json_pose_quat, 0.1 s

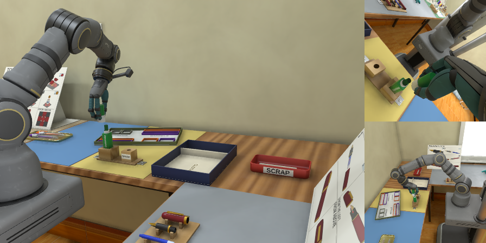R 431 41 887, 1 1 -100, -99 -13 -1, 18, tips 12 23 104, 18 54 105, 3 53 105. Base. Camera -373 -631 1117, 87 42 -25, 42 -91 -4
{"arm": {"position": [0.431, 0.041, 0.887], "rotation": [0.005, -0.752, 0.659, 0.001], "gripper": 0.018, "thumb": [0.012, 0.023, 0.104], "index": [0.018, 0.054, 0.105], "middle": [0.003, 0.053, 0.105]}, "base": [0.000, 0.000, 0.000]}

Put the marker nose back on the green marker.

{"arm": {"position": [0.432, 0.024, 0.887], "rotation": [0.000, -0.790, 0.614, 0.001], "gripper": 0.003, "thumb": [0.014, 0.038, 0.100], "index": [0.017, 0.044, 0.102], "middle": [0.004, 0.049, 0.104]}}
